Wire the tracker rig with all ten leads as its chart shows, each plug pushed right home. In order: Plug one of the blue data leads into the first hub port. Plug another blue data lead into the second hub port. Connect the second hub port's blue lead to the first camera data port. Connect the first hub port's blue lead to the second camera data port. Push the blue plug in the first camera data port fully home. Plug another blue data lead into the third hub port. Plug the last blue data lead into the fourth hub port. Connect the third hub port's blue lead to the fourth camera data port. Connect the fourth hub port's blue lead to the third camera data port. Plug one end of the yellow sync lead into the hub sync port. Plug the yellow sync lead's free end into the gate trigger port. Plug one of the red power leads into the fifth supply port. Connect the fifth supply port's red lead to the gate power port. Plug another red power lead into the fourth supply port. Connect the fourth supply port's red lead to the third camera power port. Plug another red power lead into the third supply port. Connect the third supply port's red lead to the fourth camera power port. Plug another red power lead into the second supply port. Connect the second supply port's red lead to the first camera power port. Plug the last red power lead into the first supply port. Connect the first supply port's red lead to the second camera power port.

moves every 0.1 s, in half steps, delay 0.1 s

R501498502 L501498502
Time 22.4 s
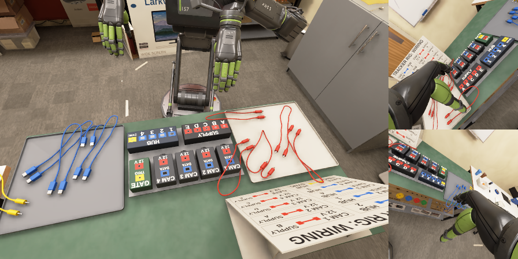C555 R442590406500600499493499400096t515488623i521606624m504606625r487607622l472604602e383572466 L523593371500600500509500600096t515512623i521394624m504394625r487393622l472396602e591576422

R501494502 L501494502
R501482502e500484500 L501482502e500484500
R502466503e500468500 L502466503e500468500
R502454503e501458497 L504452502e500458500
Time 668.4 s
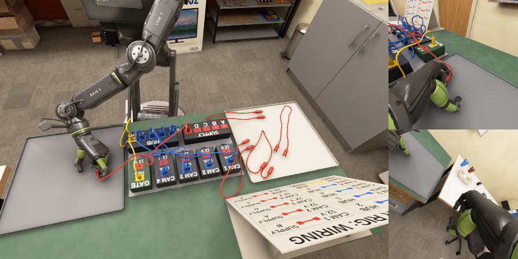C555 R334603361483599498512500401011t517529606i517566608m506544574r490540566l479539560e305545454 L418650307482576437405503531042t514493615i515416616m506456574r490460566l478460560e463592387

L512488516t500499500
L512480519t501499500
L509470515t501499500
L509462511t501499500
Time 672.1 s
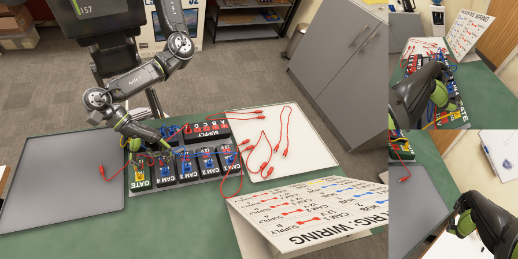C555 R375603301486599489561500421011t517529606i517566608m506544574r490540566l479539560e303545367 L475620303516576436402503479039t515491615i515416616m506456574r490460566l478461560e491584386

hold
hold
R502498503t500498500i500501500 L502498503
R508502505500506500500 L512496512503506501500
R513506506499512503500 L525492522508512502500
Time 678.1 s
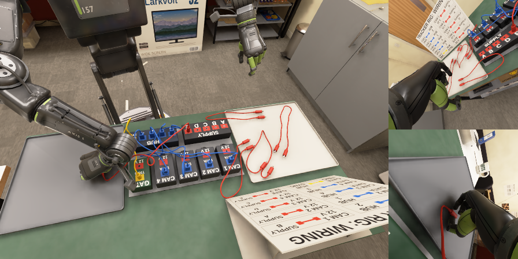C555 R426652311478591537413499450008t517531606i517565608m506544574r490540566l479539560e397569331 L552602393516599505470500595039t515491615i515416616m506456574r490460566l478461560e542545490

Rt500497500i501495500
Rt500496500i501495500
Ri501495500
Ri501494500
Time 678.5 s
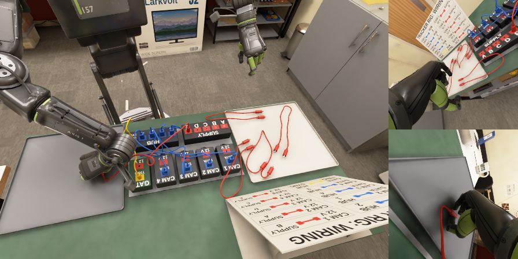C555 R425652311478591536413499450010t517529606i518564608m506544574r490540566l479539560e397569331 L552602393516599505470500595039t515491615i515416616m506456574r490460566l478461560e542545490

Rt500501500i500498499
Rt501505499i501495498m500500499r500500499l500500499
Rt501508497i501493496m500500497r500500497l500500497
Rt501508497i501492497
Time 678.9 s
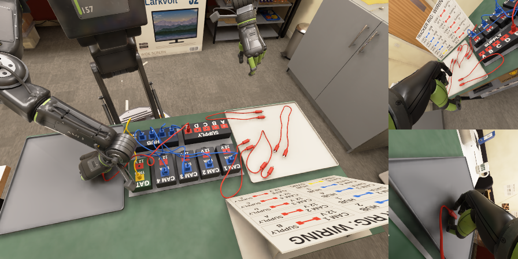C555 R426652311478591536413499450009t517530606i518563607m506544574r490540566l479539560e397569331 L552602393516599505470500595039t515491615i515416616m506456574r490460566l478461560e542545490

Ri501494498m500500497r500500497l501500497
Rt500503499m500500497r500500497l501501498
Rt500503499m500500497l501501498
Rm500500497r500500497l500500498
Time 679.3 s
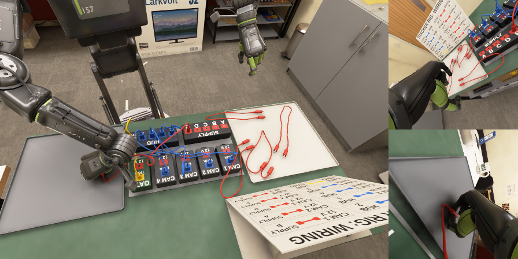C555 R426653311478591537413500450002t518534604i519559606m506544570r490540562l479540556e397569331 L552603393516599505470500595039t515491615i515416616m506456574r490460566l478461560e542545490

R498496504t500505499i501494499m500500497l500500498
R498488504m500500497r500501497l500500498
R497478502m500500497l500501498
R497472499t500503499i500496498r500501498l500501498
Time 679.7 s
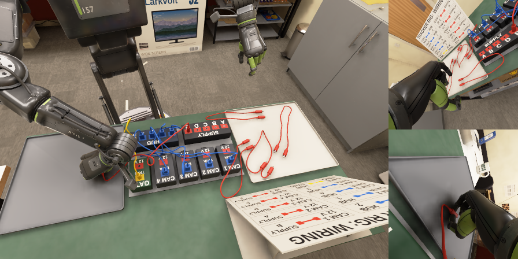C555 R426652312479590537413500450001t518535605i519558607m506544566r490540559l479540553e397569330 L552603393516599505470500595039t515491615i515416616m506456574r490460566l478461560e541545490

R497472499t500502500i500497499m500501499r499501499
R498480501m500501500r499502500
Rt500502499m500501501l500500501
Rt501504498i501496498
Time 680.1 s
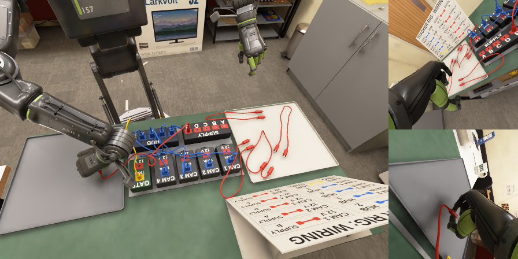C555 R426647312479590537413500450002t518534606i518558608m506544564r490542557l478541552e395566329 L552602393516599505470500595039t515491615i515416616m506456574r490460566l478461560e541545490

hold
hold
R495498496500494500500
R492498491500486500500
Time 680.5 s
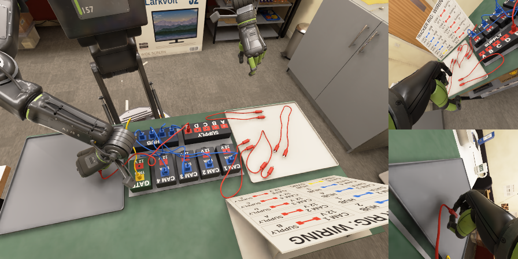C555 R426647312478590537414500450002t518534606i519558608m506545565r490543558l478541553e395566329 L552602393516599505470500595039t515491615i515416616m506456574r490460566l478461560e541545490

R488498484499478498500
R484500477499468498500
R481500474500464500500e489482493
R483500476500464500500
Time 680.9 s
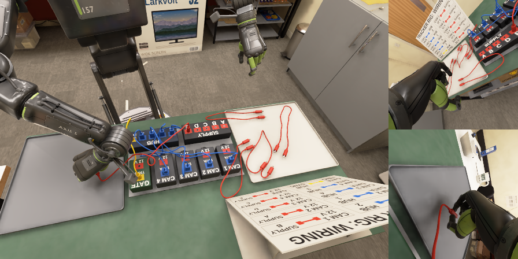C555 R424647308473591533423500436002t518534606i519558608m506545565r490543558l478541553e393564328 L552602393516599505470500595039t515491615i515416616m506456574r490460566l478461560e541545490

R487498480499464498500t500503499
R489498486499462498500
R493498493500462500500
R496498500500464500500
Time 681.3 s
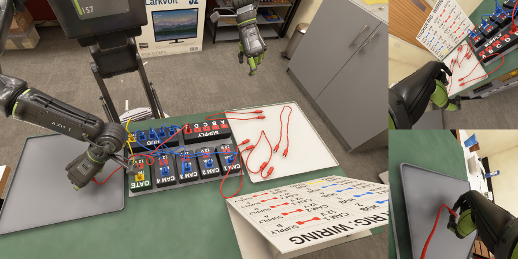C555 R421647303465591524444500417002t518534606i519558608m506545565r490543558l478541553e389561326 L552602393516599505470500595039t515491615i515416616m506456574r490460566l478461560e541545490

R499498503499464498500
R498498501499464498500e485482495
R497500502500464500500
R497500502500464500500
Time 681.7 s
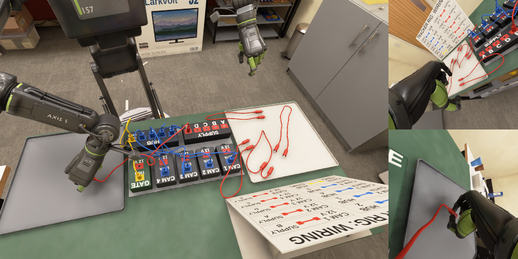C555 R421647302460591513469500405002t518534606i519558608m506545565r490543558l478541553e385557325 L552603393516599505470500595039t515491615i515416616m506456574r490460566l478461560e541545490

R497498502500462500500e470502497
R497498502500462500500
R497500502499464498500t500504499i501495497
R498498501499464498500t500503499i501496498e464502499
